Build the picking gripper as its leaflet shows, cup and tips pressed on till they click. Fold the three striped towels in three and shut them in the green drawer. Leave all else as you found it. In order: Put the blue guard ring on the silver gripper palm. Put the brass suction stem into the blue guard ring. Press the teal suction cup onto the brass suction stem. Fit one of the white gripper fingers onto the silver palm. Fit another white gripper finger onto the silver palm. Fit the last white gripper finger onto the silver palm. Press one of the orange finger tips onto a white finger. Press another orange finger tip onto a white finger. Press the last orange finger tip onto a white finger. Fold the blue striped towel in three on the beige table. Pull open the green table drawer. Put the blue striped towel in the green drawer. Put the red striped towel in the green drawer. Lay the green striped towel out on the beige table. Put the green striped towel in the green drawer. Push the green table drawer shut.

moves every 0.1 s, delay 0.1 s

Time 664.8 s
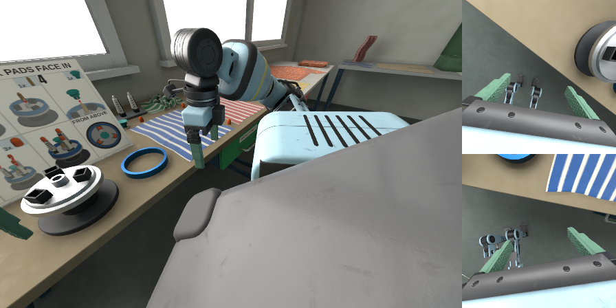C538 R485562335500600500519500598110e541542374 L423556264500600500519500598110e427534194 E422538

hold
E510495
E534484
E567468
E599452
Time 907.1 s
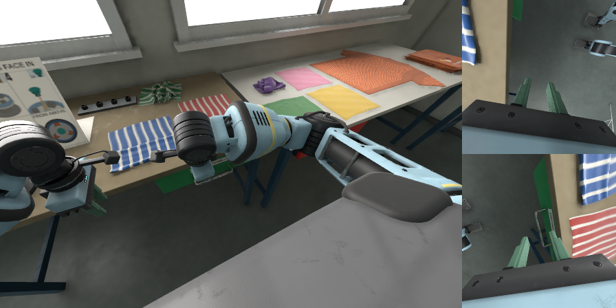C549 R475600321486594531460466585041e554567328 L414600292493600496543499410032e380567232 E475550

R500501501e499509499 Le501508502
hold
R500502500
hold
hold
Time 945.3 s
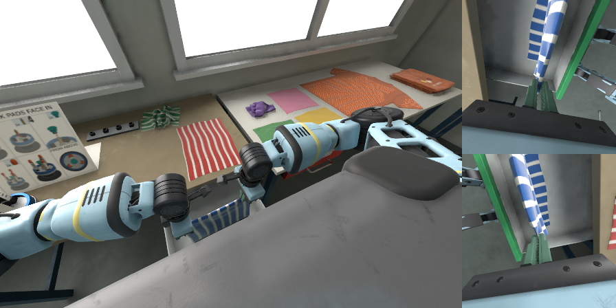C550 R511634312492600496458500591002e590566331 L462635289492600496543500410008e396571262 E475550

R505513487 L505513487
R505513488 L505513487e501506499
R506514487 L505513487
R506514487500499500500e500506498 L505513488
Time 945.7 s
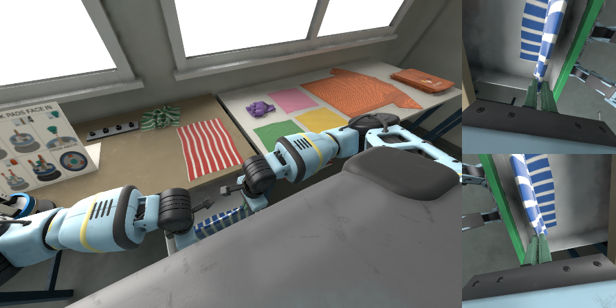C549 R513640306492600496458500591002e590569329 L464640283492600496543500410008e397574261 E475550

R505513488 L505513488
R505512488 L505512488
R505512488 L505512489
R504510490 L504510490
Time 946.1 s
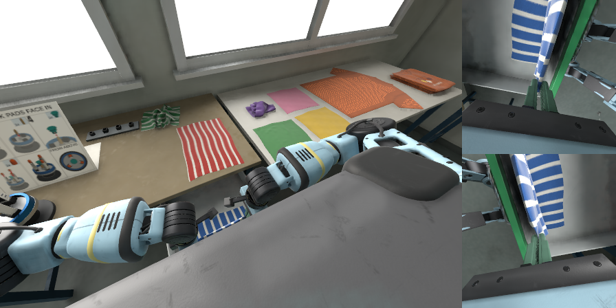C550 R516646301492600496457500590002e591572328 L467646278492600496543500410008e398578260 E475550

R503508493 L503508492
R502506495 L503506494
R501504496 L502504497
hold
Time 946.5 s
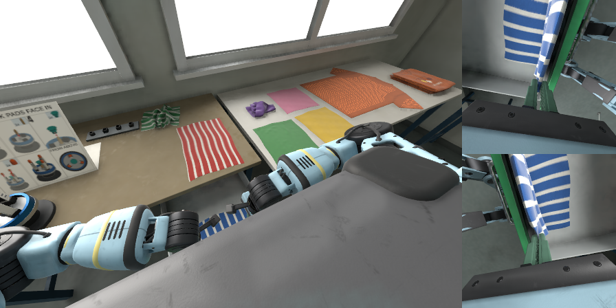C550 R517649298492600496457500590002e591575327 L468649274492600496543500410008e399581259 E475550

hold
hold
hold
hold
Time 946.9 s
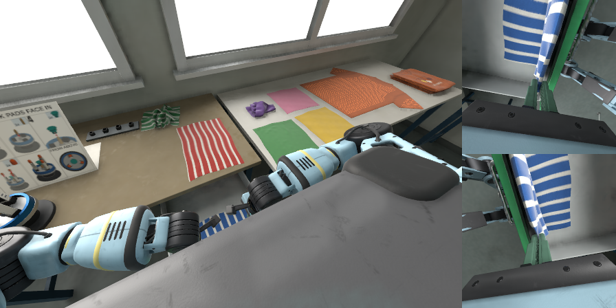C550 R517649297492600496457500590002e591575327 L468649274492600496543500410008e399581259 E475550

hold
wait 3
R500502501 L499502500
R500504502 L499504502
R499506503 L499506503
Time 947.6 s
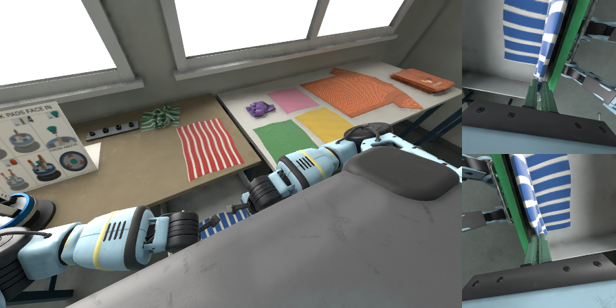C549 R517650298492600496457500590002e591575327 L468650275492600496543500410008e399582259 E475550

R499509504 L498508505
R498511505 L497511506
R497512506 L497512507
R497512506 L497512508
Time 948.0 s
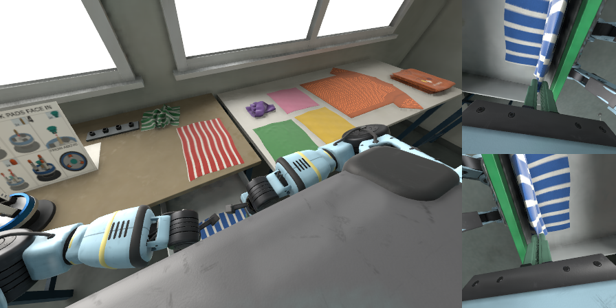C550 R516654300492600496457500590002e591576326 L467654277492600496543500410008e399583258 E475550

R497511507500500499500 L497511508499500499500
R497510508499500499500 L497511509
R497510508498500499500 L496511510499500499500
R497510509498500499500 L496510509498500499500
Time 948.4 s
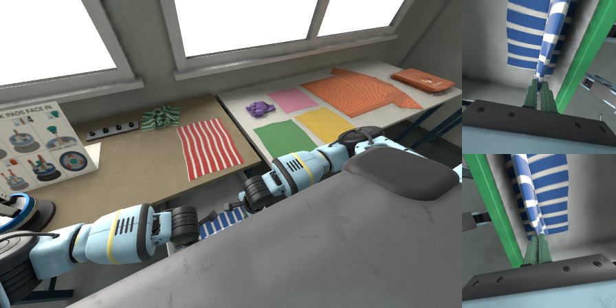C550 R515659303493600495457502590002e589578326 L466659281493600495543498410008e400584258 E475550

R497510509498500499500 L496510509498499499500
R497510509 L496510510498500499500
R497510509498500499500 L497510510498500499500
R497510509 L497510510
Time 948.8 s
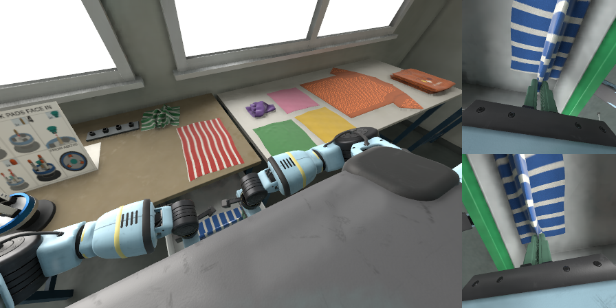C550 R513663307495600492457505590002e587579327 L464664285494599491543495410008e401585258 E475550

R496510509498500500500 L496509510499500499500
R496509509498500499500 L496509510498500499500
R496509509498500499500 L496509510498500499500
R496509510498499499500e491499502 L496509510498500499500
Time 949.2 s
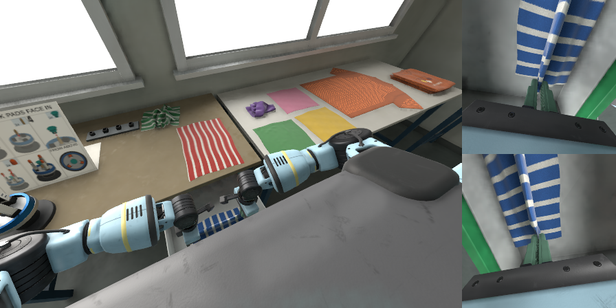C549 R512668311496599489457508590002e584581327 L462668289496599489543492410008e403586258 E475550

R497509510e491499502 L496509510
R497508510498500499500 L496509510498500499500
R496509509 L496510510
R496507509499500499500 L496507510499499499500
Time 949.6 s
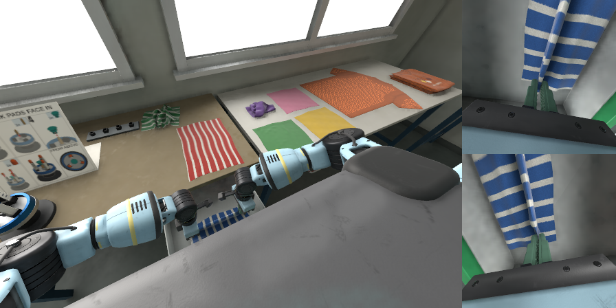C549 R510672315497599486457512589002e580581328 L460673294497599486543488410008e405588259 E475550

R497507507499500499500 L497506508499499499500
R498505505499500500500 L498505506499500500500
R499503503499500500500 L499503504
L499501502
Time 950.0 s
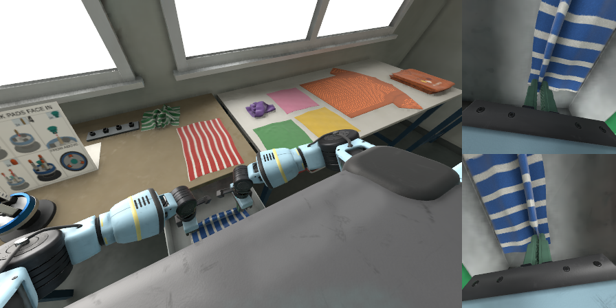C550 R509675318498599484457513589002e577583328 L459675297498599484543486411008e407589260 E475550

hold
R500500500
hold
R500501501500500500515 L500500500500500500510
L500501501
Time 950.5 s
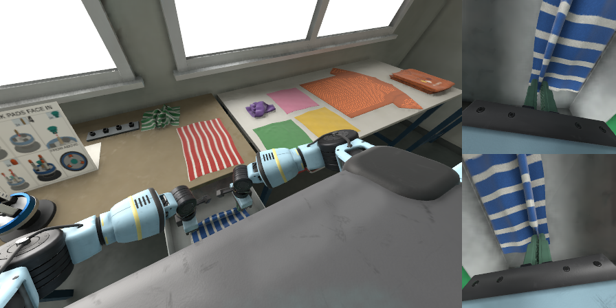C550 R508675318498599484457514589002e577583328 L458675298498599484543487411008e407589260 E475550

R499502501500500500525 L499502502500500500512
R499502503 L499502502
R499501503 L499501503
R498500504 L499500504
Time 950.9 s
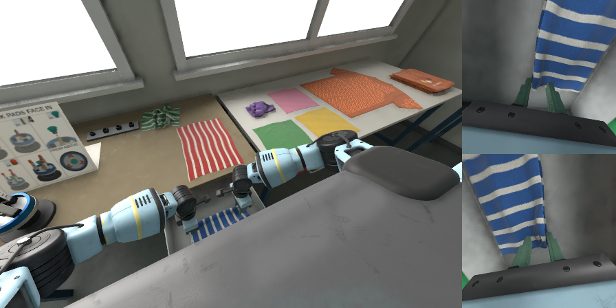C550 R508676319498599484457514589030e576583328 L458676298498599484543487411030e408589260 E475550

R498499504 L498499504
R498497504 L498497504
R497494505500500500503 L498495505500500500503
R498490504 L498491504e497492504
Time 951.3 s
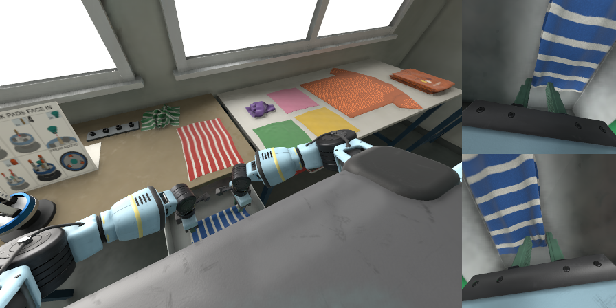C550 R507675321498599484457514589030e576583328 L457675300498599484543486411030e408589261 E475550

R499486502 L499486502
R500481500 L500481499
R501478497 L501478497
R503480495 L502479495
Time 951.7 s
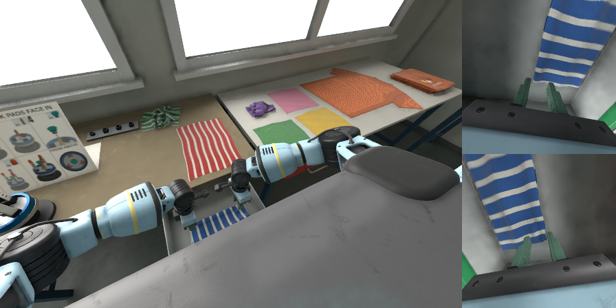C550 R507669322498599484457513589033e577580329 L457669301498599484543487411033e406585262 E475550

R503484494 L502484494
R502491496 L501491497
R500497499
hold
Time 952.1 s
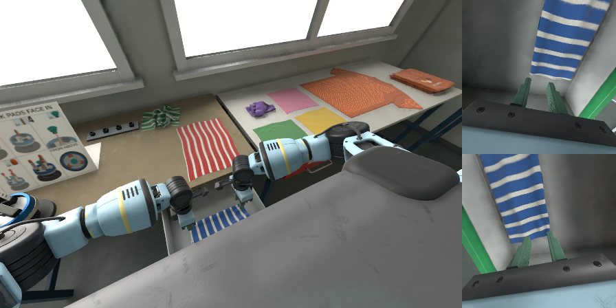C549 R508662320498599484457513589033e580577330 L458662299498599484543487411033e403582262 E475550

hold
R499496500 L500496500
R499492500 L500491500
R499486501501500500500 L499485500502500500500
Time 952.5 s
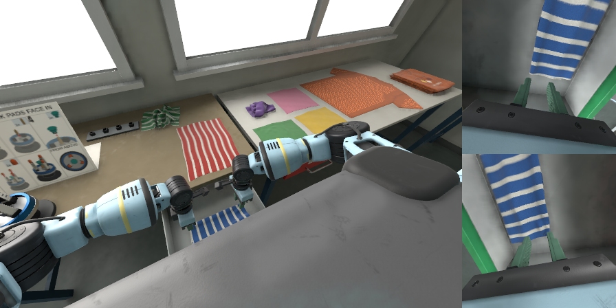C550 R508661320498599484457514589033e580577330 L458662299498599484543486411033e403582262 E475550

R499480502502500501504e504488504 L499480500503500501504
R499472502503500501500e505484505 L499473501503500501500
R499468502504500500506e505484504 L499468501503500501503
R496466504504501501500e503484504 L497466503503501501500
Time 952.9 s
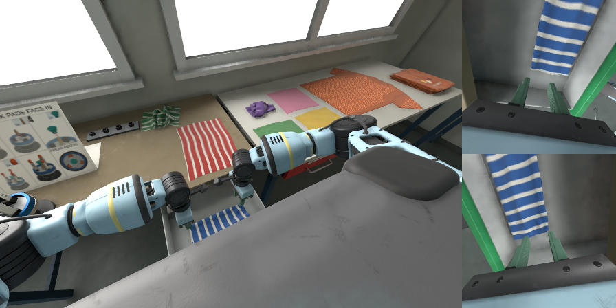C550 R507652320497599487456510589037e582572331 L458653299497599488543490410037e400578262 E475550

R494468508503501501500 L494468507503501501500
R491473514503501500500 L490473514503501501500
R487478521 L487478520502501500500
R483484526502501499500 L482484526502501500500e496485503
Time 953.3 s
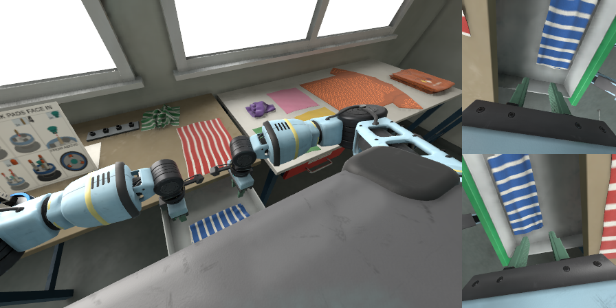C549 R505639324496600493458505590040e582565334 L455638303496600493542496410040e396570263 E475550

R481487530502501500503 L480487530502501500504e498486504
R481488532502501500500 L479488531502501500500e500489504
R480489532503502499503 L479489531502502500500e502491504
R480491531 L479492531e504492505
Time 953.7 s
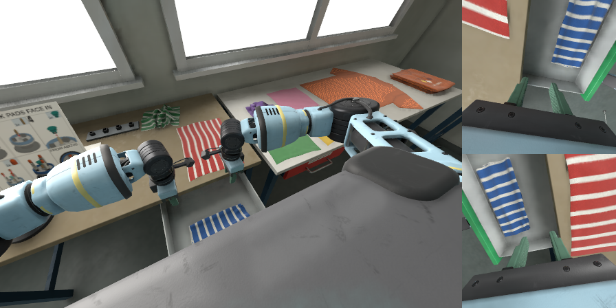C550 R497632337497600496459503591043e574562336 L446632315496600496541498409044e395564264 E475550

R480494531502501499500 L479495531501501500500
R480497532 L479498532501502501500
R479499532501502499500 L478500532
R480502531501502499500 L479501531501501500500
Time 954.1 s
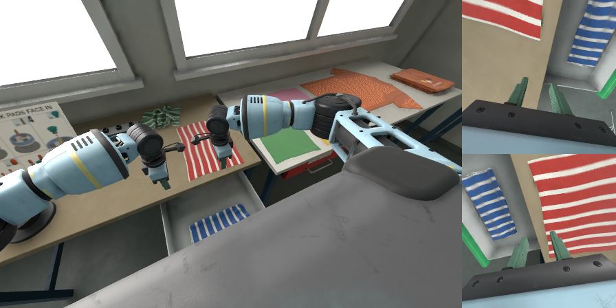C550 R487629351498600498461501592044e563561337 L437630329495600497539499408044e398562267 E475550

R481502528501501499500 L480502529500501500500
R484502524501501499500 L483502524500501500500
R487501519 L487502519
R491501513501501500500e484497499 L491501513
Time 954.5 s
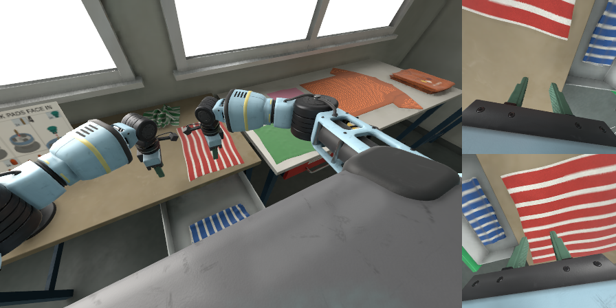C550 R479630363500600499463501593044e550561336 L428630341496600497537499407044e405562271 E475550

R495501509 L495500508
R498500505 L497500504
R499500501501500500500
L500500500500501500500
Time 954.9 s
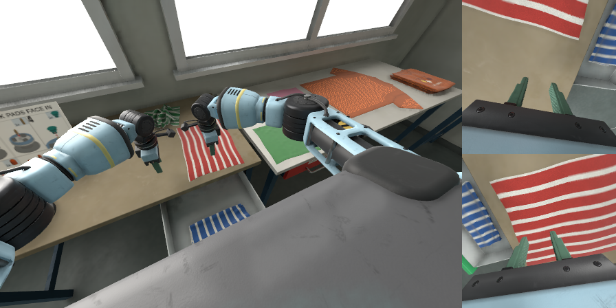C550 R476630367500600499464501593044e545560336 L425630345496600498537499407044e408562273 E475550

hold
hold
hold
B501496500
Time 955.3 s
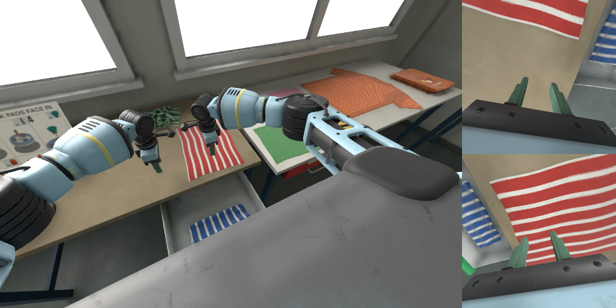C550 R476630367500600500464500593044e545560336 L425630345496600498536499407044e408562273 E475550

B503490500
B505482500
B507476500
B508471500
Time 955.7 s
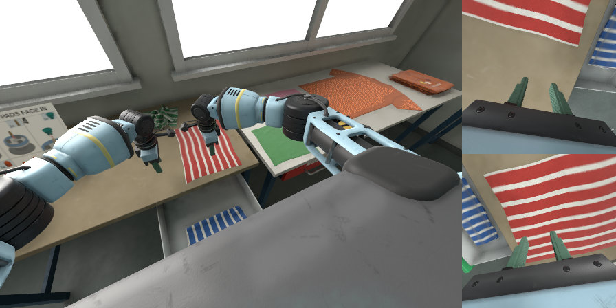C549 R476630367500600500464500593044e545560335 L425630345496600498536499407044e407562273 E475550

B509469500
B510468500
B509469500
B508472500
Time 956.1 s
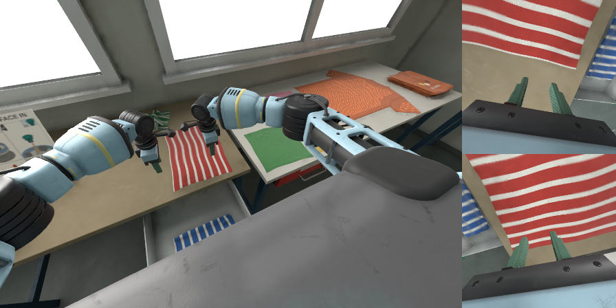C549 R476630367500600500464500593044e544560335 L425630345496600498536499407044e407562272 E475550

L500500500 B507476500
R499499499 B506482500
B504488500
hold
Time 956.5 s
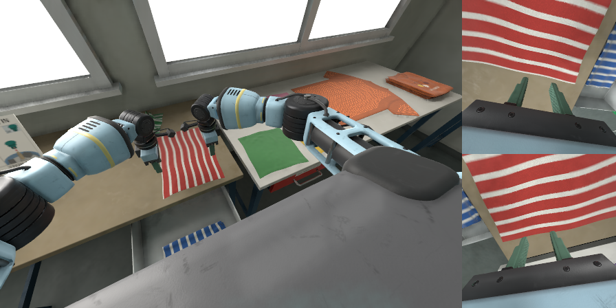C550 R476630367500600500464500593044e544560335 L425630345495600497536499407044e407562273 E475550

hold
hold
R500501500 L500502500 B500499500
R501505502 L501504502
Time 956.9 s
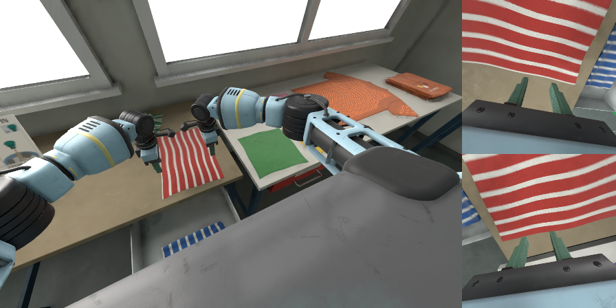C549 R476630367500600500464500593044e546560336 L425630346496600498536499407044e409562274 E475550

R502508502 L501506503
R501509501 L500508503
R500511501500501500500 L498512504501500499500
R501514502 L499514505
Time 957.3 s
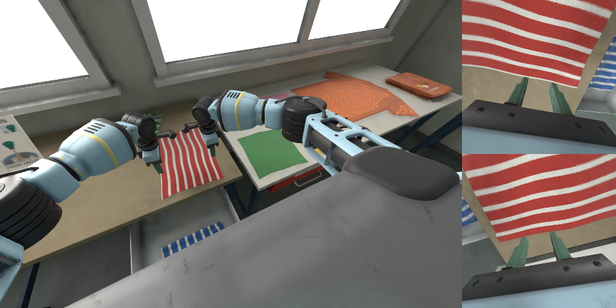C549 R476634368500600500464500593044e545562336 L425634347496600498536499407044e410563274 E475550

R502516503 L500516505
R502516503 L501516505
R501517501 L500516504
R500515500 L500515502
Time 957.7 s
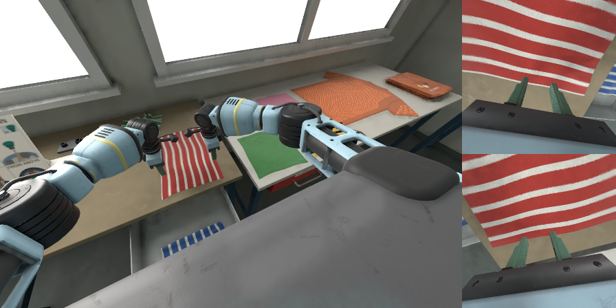C550 R477641369500600500465500594044e543566334 L425640349497600498536500407044e415567275 E475550

R500513500 L499513500
R500510500 L499510500
R500507500 L500508500
R500505500 L501505500500501499500
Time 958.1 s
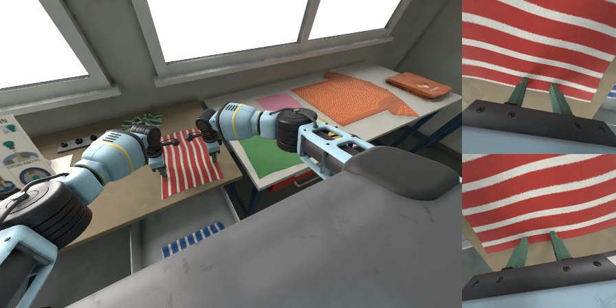C550 R477646369500600500465500594044e542569333 L424646349496600498536500407044e419570276 E475550

hold
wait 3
L500501500
R500501500500501500492 L500502500500500500493
hold
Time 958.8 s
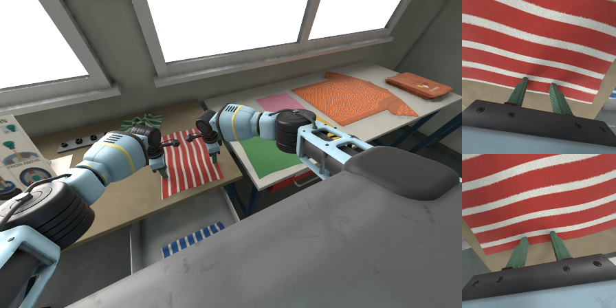C549 R477647369500600500465500594044e542569333 L425647349497600498535500406044e420570276 E475550

hold
hold
R500502501500500500495 L500501500500500500493
hold
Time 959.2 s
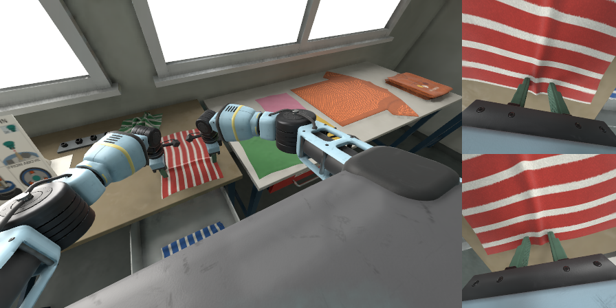C549 R477647369500600500465500594036e541569333 L425647349497600499535500406037e420570276 E475550

R500501500
hold
hold
R500501500500500500493 L499501500500500500495
hold
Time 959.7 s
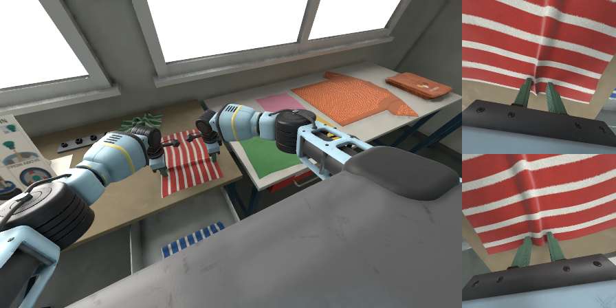C549 R477647369500600500465500594031e541569333 L425647349497600499535500406030e420570276 E475550

hold
hold
R500502501500500500494 L500501500500499500493
hold
R500501500
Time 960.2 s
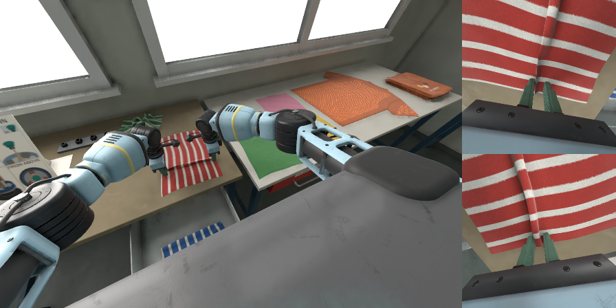C549 R477647369500600500465500594018e541569333 L424647349497600499536500407018e419570276 E475550

hold
hold
R500501500500500500494 L500501500500500500494
hold
hold
